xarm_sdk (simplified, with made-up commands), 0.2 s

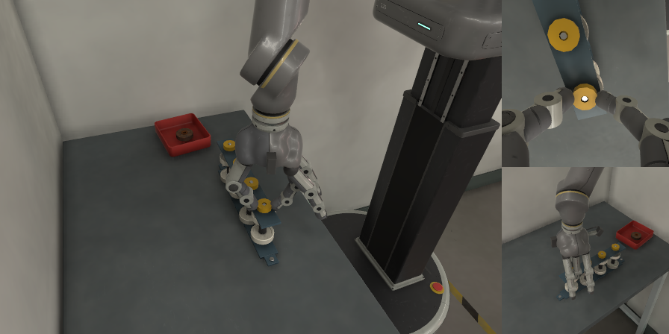R 505 171 122, 0 0 -100, -95 33 0, 22, tips 0 -25 175, 30 103 172, 0 21 177, -30 103 172. Base. Camera 725 641 629, -29 -72 -63, -94 35 2
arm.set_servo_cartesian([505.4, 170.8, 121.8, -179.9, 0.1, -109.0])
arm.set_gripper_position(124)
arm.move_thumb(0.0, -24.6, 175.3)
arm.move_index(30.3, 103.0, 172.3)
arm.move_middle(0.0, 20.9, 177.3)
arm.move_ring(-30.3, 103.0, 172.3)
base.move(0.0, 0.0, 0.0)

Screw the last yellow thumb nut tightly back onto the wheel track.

arm.set_servo_cartesian([505.5, 170.8, 122.1, -179.9, 0.0, -135.5])
arm.set_gripper_position(43)
arm.move_thumb(0.0, -13.9, 171.6)
arm.move_index(30.3, 96.2, 175.5)
arm.move_middle(0.0, 6.0, 172.1)
arm.move_ring(-30.3, 96.2, 175.6)
base.move(-0.1, 0.0, 0.0)
